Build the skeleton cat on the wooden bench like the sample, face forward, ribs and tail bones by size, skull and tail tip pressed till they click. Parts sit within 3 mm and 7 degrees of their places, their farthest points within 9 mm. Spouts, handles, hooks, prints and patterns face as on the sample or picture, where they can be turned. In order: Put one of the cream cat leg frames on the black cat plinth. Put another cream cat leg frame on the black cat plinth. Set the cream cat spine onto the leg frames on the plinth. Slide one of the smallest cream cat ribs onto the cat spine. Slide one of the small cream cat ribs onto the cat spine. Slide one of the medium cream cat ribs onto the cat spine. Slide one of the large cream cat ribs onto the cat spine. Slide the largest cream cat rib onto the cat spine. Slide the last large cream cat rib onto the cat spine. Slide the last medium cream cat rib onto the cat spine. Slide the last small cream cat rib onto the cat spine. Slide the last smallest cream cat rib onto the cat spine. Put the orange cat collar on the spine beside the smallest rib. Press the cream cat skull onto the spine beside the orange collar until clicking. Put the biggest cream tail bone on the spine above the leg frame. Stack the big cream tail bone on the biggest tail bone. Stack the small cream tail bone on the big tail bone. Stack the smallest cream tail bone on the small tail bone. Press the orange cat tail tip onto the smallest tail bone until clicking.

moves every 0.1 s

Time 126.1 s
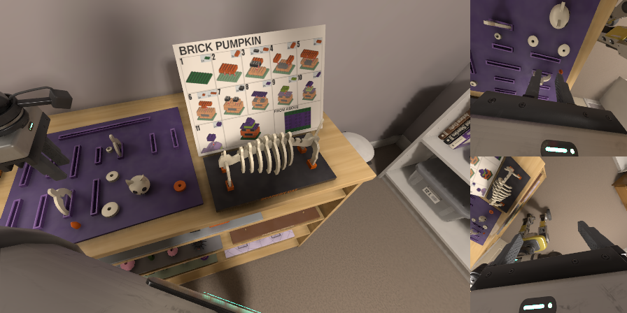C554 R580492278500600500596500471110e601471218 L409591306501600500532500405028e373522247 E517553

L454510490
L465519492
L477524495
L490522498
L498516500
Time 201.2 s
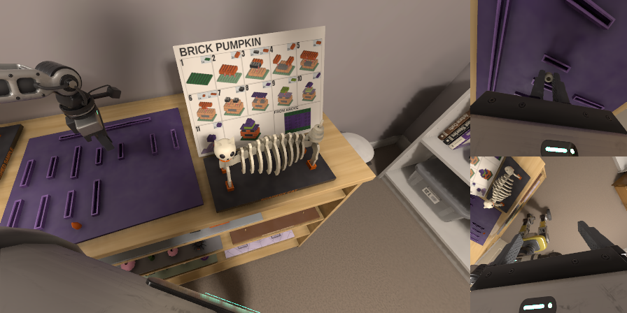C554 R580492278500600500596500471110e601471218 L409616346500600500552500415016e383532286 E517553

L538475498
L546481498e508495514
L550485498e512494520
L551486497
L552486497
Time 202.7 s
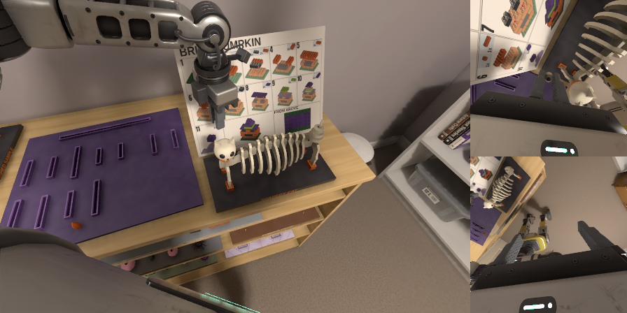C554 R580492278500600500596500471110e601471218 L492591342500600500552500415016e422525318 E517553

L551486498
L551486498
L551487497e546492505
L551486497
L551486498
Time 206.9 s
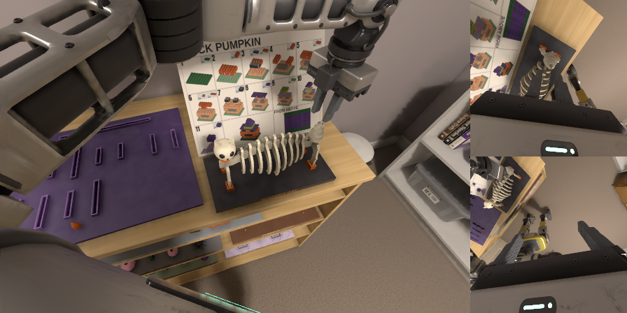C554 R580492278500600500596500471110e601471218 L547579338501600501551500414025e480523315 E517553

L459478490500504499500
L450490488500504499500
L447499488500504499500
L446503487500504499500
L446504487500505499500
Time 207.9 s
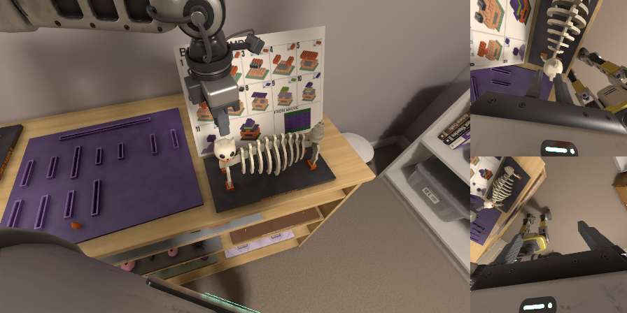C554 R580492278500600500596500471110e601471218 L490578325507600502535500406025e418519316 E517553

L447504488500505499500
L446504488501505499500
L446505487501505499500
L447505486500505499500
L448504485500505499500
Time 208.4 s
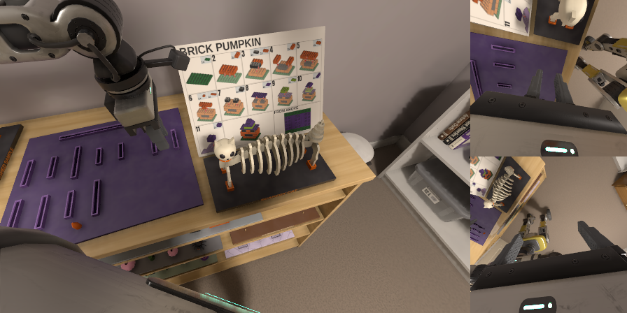C554 R580492278500600500596500471110e601471218 L460581317511599503526500403025e389524295 E517553

L448504484500505499500
L448504482500505499500
L449504480500505499500
L450503478500505499500e485515432
L451504475500505499500e492518430
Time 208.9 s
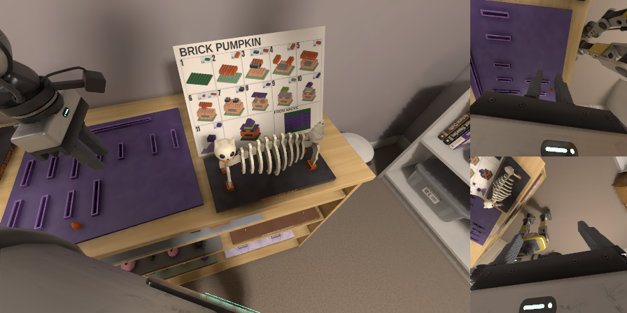C554 R580492278500600500596500471110e601471218 L432583306514599503516500401025e374531259 E517553

L453505473500505499500
L455510472500505500500
L458518472500505500500
L464529476500504499500e513504452
L473540482500504499500e511505469
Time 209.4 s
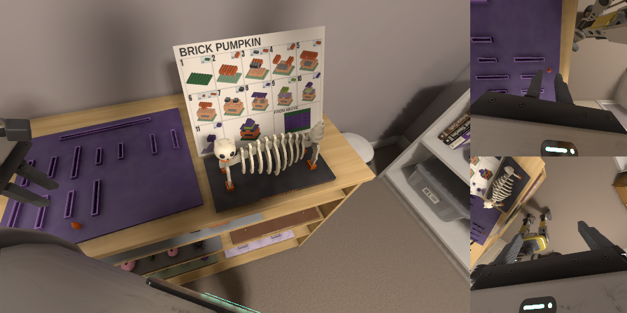C554 R580492278500600500596500471110e601471218 L410593292516599502508500400025e377537225 E517553

L482547488500504499500e506502485
L490547494500504499500e501502497
L495539497e499503504
L498527499500501500500e499505506
L500516500
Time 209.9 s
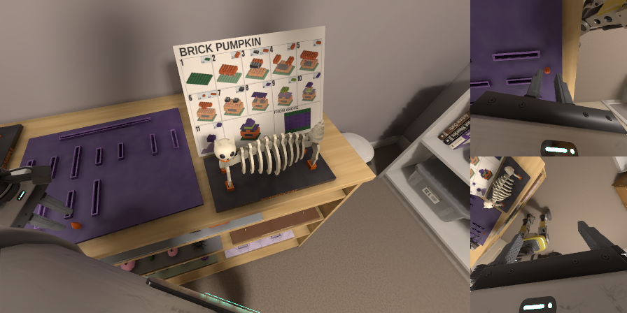C554 R580492278500600500596500471110e601471218 L406614289518598500503500400025e378539222 E517553

L500508501
L500504501
hold
hold
hold
L501504500
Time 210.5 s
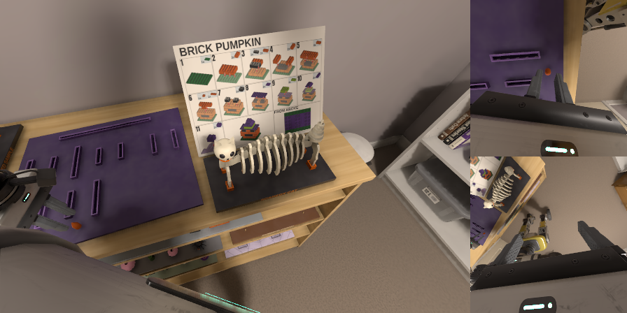C554 R580492278500600500596500471110e601471218 L406616289518598501503500400025e378539223 E517553

L501509500
L500514501
L500516500
L500514500e500506504
L500511500
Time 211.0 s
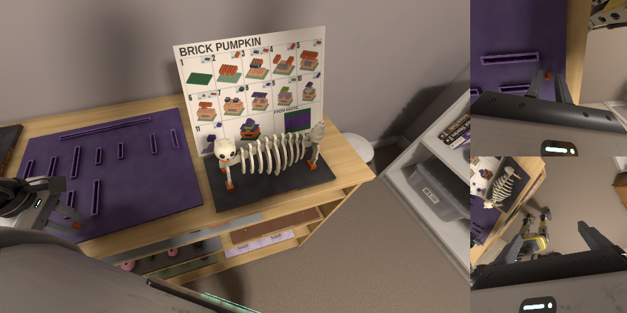C554 R580492278500600500596500471110e601471218 L407623289518598501503500400025e377540226 E517553

L500507500
L500502500
hold
L500500500500500500475
L500500500
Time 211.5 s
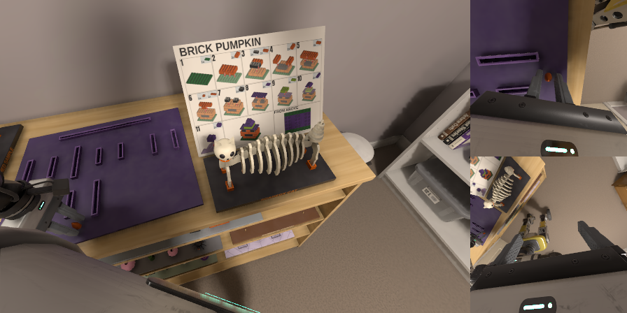C554 R580492278500600500596500471110e601471218 L406624289518598501503500400020e377541226 E517553

hold
hold
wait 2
L500491500
L501481500
L502468501e502494492
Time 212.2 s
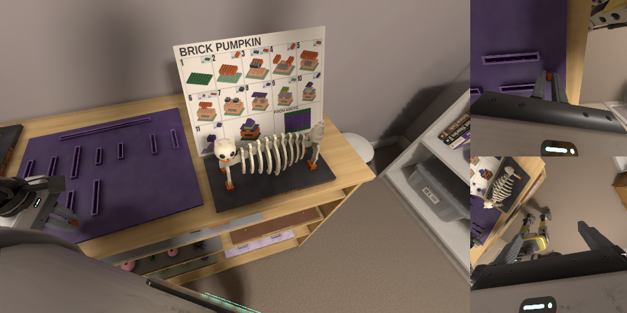C554 R580492278500600500596500471110e601471218 L407620289518598501503500400013e377539225 E517553

L504457503e502494490
L509451506e500495497
L515450509e497497507
L524455516e493501524
L532463521
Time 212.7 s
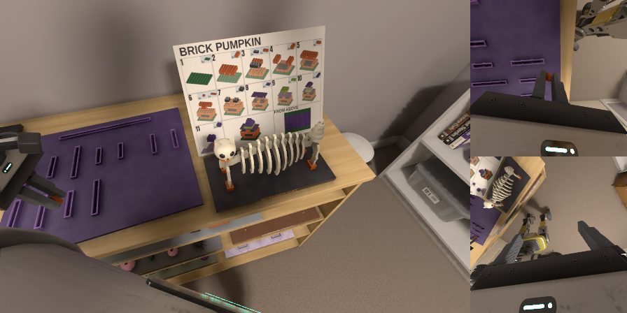C554 R580492278500600500596500471110e601471218 L413595294517598501503500400013e376538227 E517553

L538474526
L543485528
L547491528
L549493526
L550493523
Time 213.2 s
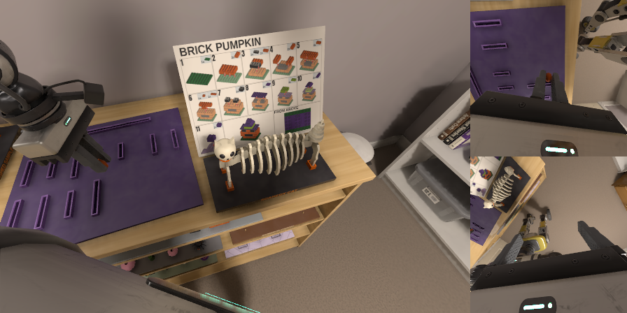C554 R580492278500600500596500471110e601471218 L437586308517599500503500400013e374532260 E517553

L551493521
L551493519
L552493517e530484557
L553493515e537481554
L553492514
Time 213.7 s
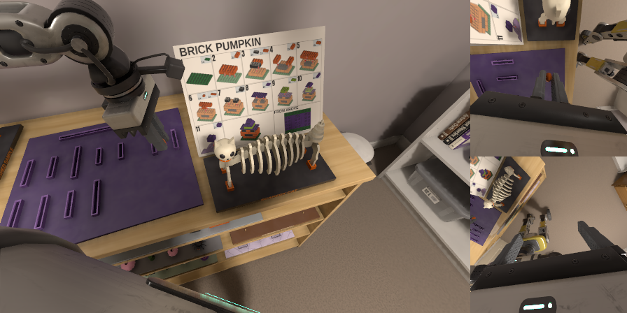C554 R580492278500600500596500471110e601471218 L466582319517599500503500400013e389523294 E517553

L553492513
L553493512
L553493513
L553493513
L553493512e552492523
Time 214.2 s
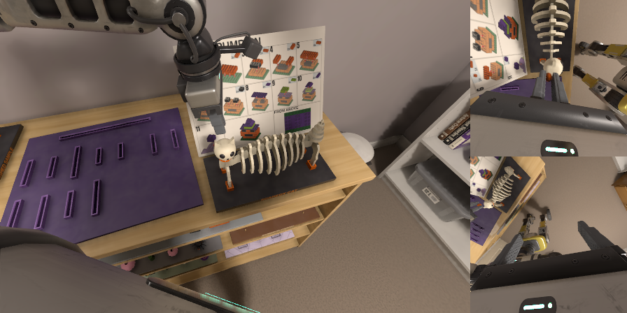C554 R580492278500600500596500471110e601471218 L495578326517599501503500400013e415517314 E517553

L553493512e551492518
L553492513e552495514
L553493512e553498510
L552493513e551497505
L552493513
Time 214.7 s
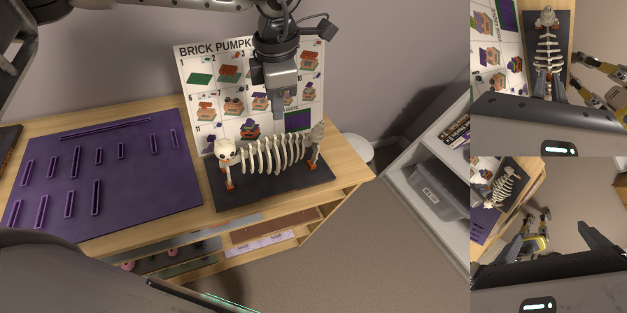C554 R580492278500600500596500471110e601471218 L525574333517599500503500400013e444514321 E517553

L553493513
L552496512
L544506511
L534518509
L518522506
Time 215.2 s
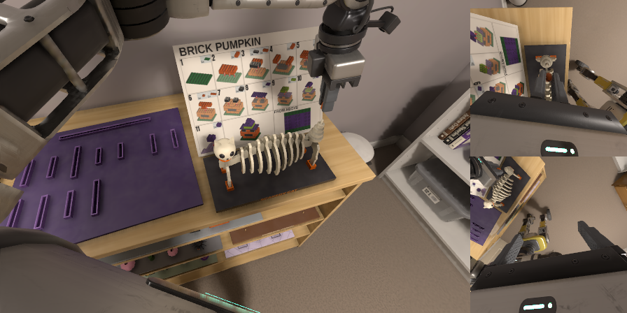C554 R580492278500600500596500471110e601471218 L550576338517599500503500400013e472518318 E517553

L505519503
L499512502
L499506501
hold
L499501500
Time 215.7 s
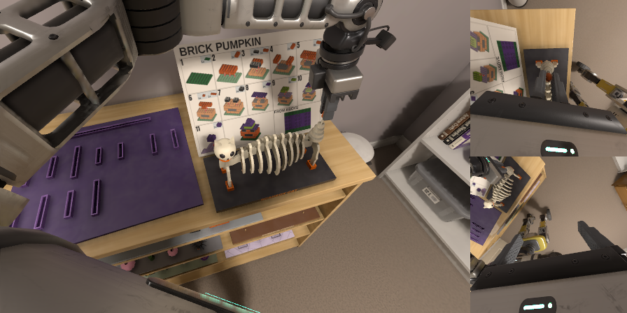C554 R580492278500600500596500471110e601471218 L552582339517598501503500400013e473521318 E517553

hold
hold
hold
L500504501
L500508501
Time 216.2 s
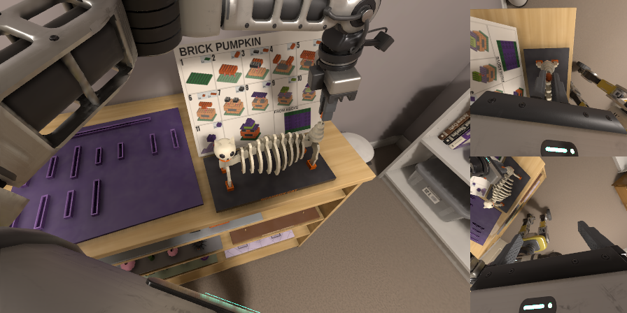C554 R580492278500600500596500471110e601471218 L551583340517598501503500400013e473522318 E517553

L500509500
L500508500
L500508500
L500509500
L500508500
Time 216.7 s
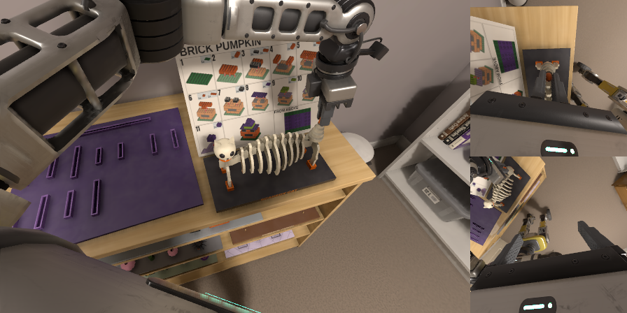C554 R580492278500600500596500471110e601471218 L552587340518598501503501400013e474524318 E517553

L499510500500500500500
L499510500
L499509500
L499505500
L499501500
hold
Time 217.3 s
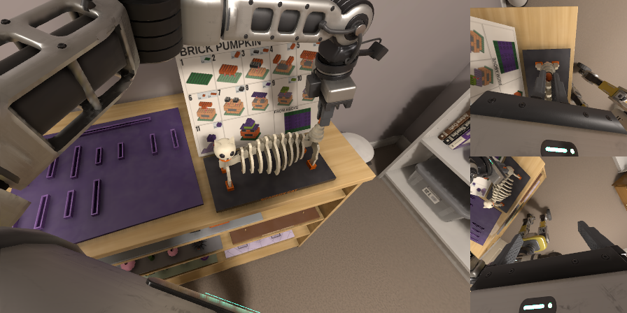C554 R580492278500600500596500471110e601471218 L552587340518598501503501400013e473524318 E517553

hold
hold
L499501500500500500510
hold
hold
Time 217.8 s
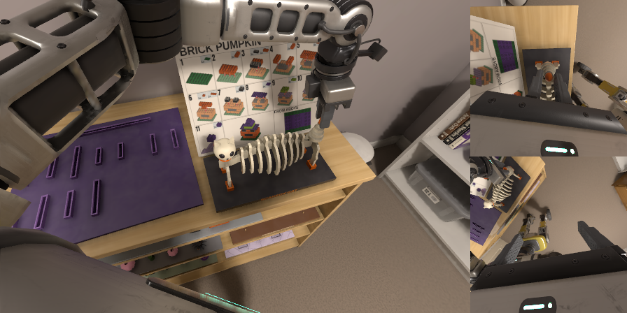C554 R580492278500600500596500471110e601471218 L551587339518598501503500400023e473524318 E517553

hold
L501495500
L501488500
L500477500500500500540
L500465500500500500540
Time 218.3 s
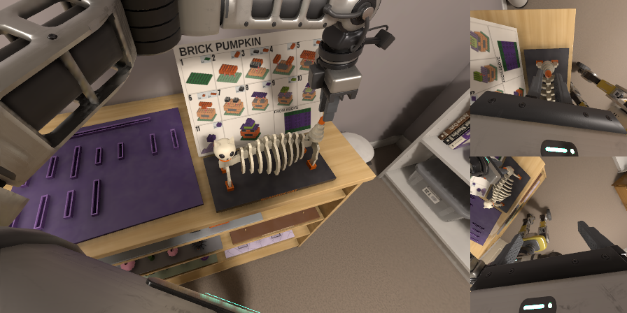C554 R580492278500600500596500471110e601471218 L551580339518598501503500400037e473522318 E517553

L500456500500500500540
L500451500500500500518
L497453497
L492459492
L483469485
